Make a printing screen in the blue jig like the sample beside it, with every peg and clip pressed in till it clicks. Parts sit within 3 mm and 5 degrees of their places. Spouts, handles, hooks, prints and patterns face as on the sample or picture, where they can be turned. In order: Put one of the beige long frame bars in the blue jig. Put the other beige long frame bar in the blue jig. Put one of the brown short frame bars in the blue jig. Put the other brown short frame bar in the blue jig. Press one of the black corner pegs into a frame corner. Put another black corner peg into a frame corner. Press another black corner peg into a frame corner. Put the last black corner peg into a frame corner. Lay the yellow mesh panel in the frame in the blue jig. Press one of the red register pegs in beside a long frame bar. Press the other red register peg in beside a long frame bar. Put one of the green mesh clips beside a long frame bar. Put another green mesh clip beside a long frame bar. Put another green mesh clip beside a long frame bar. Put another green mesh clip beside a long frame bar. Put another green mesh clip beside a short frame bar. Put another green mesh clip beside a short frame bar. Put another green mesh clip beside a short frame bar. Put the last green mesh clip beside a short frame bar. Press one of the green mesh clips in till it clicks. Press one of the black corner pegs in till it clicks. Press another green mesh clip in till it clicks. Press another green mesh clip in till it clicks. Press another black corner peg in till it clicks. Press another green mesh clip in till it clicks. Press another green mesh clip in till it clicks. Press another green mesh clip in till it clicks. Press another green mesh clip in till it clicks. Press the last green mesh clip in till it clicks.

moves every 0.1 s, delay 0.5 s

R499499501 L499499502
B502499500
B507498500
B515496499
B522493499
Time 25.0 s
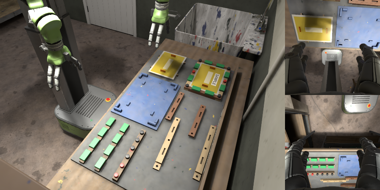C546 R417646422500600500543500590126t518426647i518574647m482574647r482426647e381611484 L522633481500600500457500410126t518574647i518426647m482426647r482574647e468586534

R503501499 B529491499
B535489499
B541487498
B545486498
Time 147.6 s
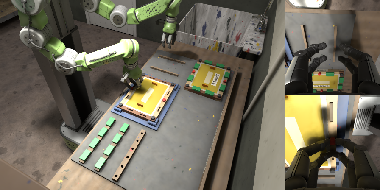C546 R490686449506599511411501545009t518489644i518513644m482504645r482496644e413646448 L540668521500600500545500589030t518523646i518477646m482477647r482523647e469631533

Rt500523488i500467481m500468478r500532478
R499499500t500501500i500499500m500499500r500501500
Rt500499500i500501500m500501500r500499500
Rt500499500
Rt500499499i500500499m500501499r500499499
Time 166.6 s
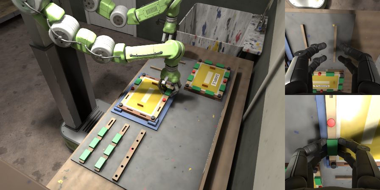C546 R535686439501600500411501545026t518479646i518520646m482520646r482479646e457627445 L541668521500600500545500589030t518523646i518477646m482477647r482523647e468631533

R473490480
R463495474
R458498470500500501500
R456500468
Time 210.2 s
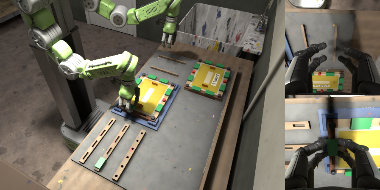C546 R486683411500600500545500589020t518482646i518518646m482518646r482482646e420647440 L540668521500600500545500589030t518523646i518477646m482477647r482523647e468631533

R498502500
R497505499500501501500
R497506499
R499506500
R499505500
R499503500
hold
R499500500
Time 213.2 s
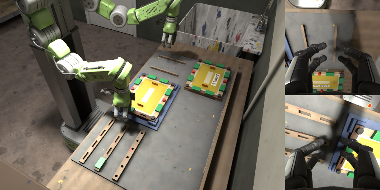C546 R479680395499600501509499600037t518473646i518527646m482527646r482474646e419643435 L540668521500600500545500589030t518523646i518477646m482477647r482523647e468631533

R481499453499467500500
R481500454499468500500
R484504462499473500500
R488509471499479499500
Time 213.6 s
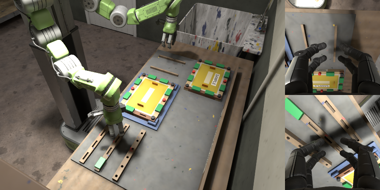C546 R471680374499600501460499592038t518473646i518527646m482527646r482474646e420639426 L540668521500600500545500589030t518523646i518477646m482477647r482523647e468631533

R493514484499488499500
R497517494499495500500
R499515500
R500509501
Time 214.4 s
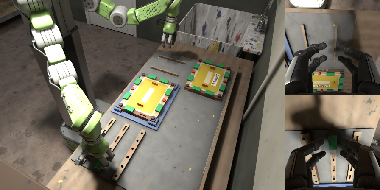C546 R459686344500600501411499545038t518473646i518527646m482527646r482474646e421633410 L540668521500600500545500589030t518523646i518477646m482477647r482523647e468631533

Re499487502
Re499487502
Re499489502
R499500501t500501500i500498500m500498500r500502500
R499503501t500507500i500495500m500496500r500504500
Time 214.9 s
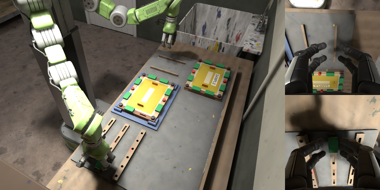C546 R460689344500600500411500545038t518473646i518527646m482527646r482474646e421634410 L540668521500600500545500589030t518523646i518477646m482477647r482523647e468631533

R498507502499499499500t500509500m500496500
R498507502t500504500i500496500m500496500r500504500
R498505502t500503500i500496500m500496500r500504500
R499502501i500496500m500496500r500504500
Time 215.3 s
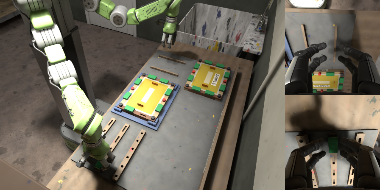C546 R460689344500600500411500545038t518473646i518527646m482527646r482474646e421633410 L540668521500600500545500589030t518523646i518477646m482477647r482523647e468631533

Ri500496500m500496500r500504500
Rt500507498i500489497m500490497r500510497
Rt500515494i500477490m500478491r500522491
Rt500521490i500469484m500470485r500530485
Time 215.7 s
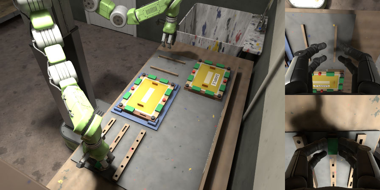C546 R459691345500600500410501544026t518481646i518522646m482523646r482477646e420635411 L540668521500600500545500589030t518523646i518477646m482477647r482523647e468631533

R499499501
R499495501m500472486
R499490501i500471486r500528486
R500482501
R500476502
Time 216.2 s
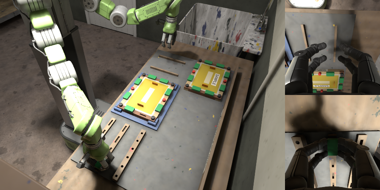C546 R459692345500600499410501545021t518482646i518519646m482519646r482482646e420635411 L540668521500600500545500589030t518523646i518477646m482477647r482523647e468631533

R503475506500504500500
R508478512501509500500
R516484523501517500500
R523491532500525500500
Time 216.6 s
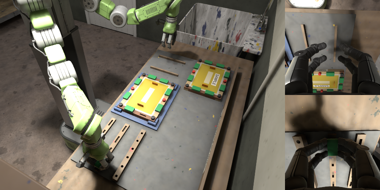C546 R459691345501600500410501545020t518483645i518518646m482518645r482482645e420634411 L540668521500600500545500589030t518523646i518477646m482477647r482523647e468631533

R528497539500530500500
R530499542501532500500
R530500542501532500500
R530500542501533500500
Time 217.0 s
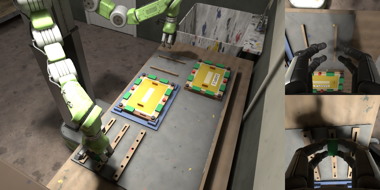C546 R461681347501600500413501550020t518483645i518518646m482518645r482482645e421632412 L540668521500600500545500589030t518523646i518477646m482477647r482523647e468631533

R530500542501533500500
R530499542501533500500
R530499542501533500500
R530499542501533499500
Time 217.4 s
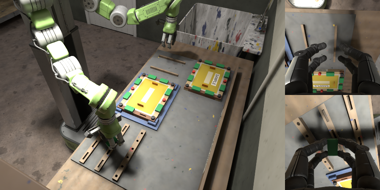C546 R472678362500600499441501581020t518483645i518518646m482518645r482482645e423635420 L540668521500600500545500589030t518523646i518477646m482477647r482523647e468631533

R530500541500531499500
R526502537500529500500
R520505529501523500500
R513508519501516499500
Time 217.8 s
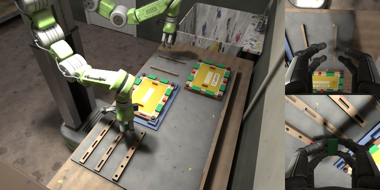C546 R486679380500600500486500599020t518483645i518518646m482518645r482482645e427638426 L540668521500600500545500589030t518523646i518477646m482477647r482523647e468631533

R506508509
R501506503
hold
R499500500500501499500
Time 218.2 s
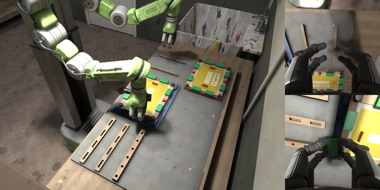C546 R498679398499600499531501595020t518483645i518518646m482518645r482482645e433639431 L540668521500600500545500589030t518523646i518477646m482477647r482523647e468631533

hold
R499500500500500500500
hold
hold
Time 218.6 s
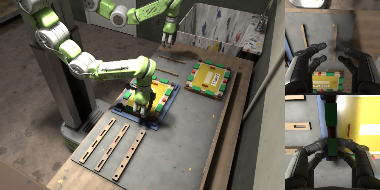C546 R502682403500600500544500590020t518483645i518518646m482518645r482482645e434641433 L540668521500600500545500589030t518523646i518477646m482477647r482523647e468631533

R498501499500499501500
R497504499501499502500
R497506499
R498506500
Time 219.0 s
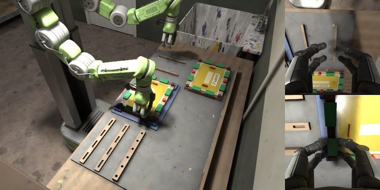C546 R502683403500600500545500589020t518483645i518518646m482518645r482482645e434641433 L540668521500600500545500589030t518523646i518477646m482477647r482523647e468631533

R499505500
R499503500
R499502500
hold
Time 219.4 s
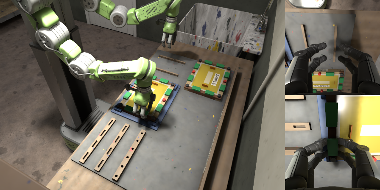C546 R502684403499600501544500590020t518483645i518518646m482518645r482482645e435641433 L540668521500600500545500589030t518523646i518477646m482477647r482523647e468631533

hold
R499499500t500515494i500477490m500479491r500521491
Rt500505499i500492498m500492498r500508498
Rt500499500i500501500m500501500r500499500
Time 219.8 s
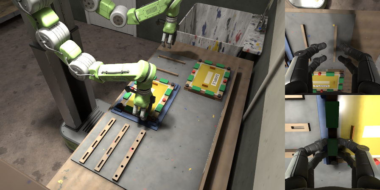C546 R502686402498600501544500590020t518483645i518518646m482518645r482482645e434641433 L540668521500600500545500589030t518523646i518477646m482477647r482523647e468631533

Rt500499500i500501500m500501500r500499500
R498499500t500498500i500501500m500501500r500499500
Ri500501500m500502500r500499500
R499497500r500499500
R499494501t500499499i500501499
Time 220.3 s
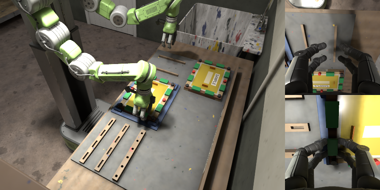C546 R502686402498600501544500590021t518482646i518519646m482518646r482482646e434641433 L540668521500600500545500589030t518523646i518477646m482477647r482523647e468631533

R499491501
R499491500t500498500i500501500m500501500r500498500
R499494500t500498501i500502501
Rt500498501m500501500r500498500
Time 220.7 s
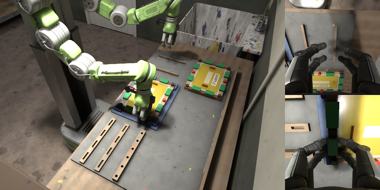C546 R502686402498600501544500590025t518480646i518521646m482521646r482480646e434641433 L540668521500600500545500589030t518523646i518477646m482477647r482523647e468631533

Rm500501501
Rr500499500
R499499500500499500500t500502500i500497500m500498500r500502500
R498499501500496499500t500504500i500495500m500495500r500504500
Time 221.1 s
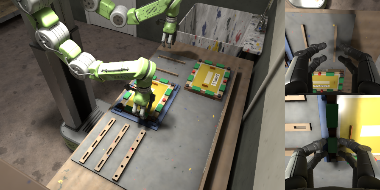C546 R502683403498600501544500590028t518478646i518522646m482522646r482478646e435641433 L540668521500600500545500589030t518523646i518477646m482477647r482523647e468631533

R496498503501491499500i500495500m500495500
R493498505502483499500t500504500i500495500m500495500r500504500
R491498506503475498500t500504500i500495500m500495500r500504500
R490497508503470496500t500504501i500495500m500495500r500504501
R489497509503468496500t500504500i500495500m500495500r500504500
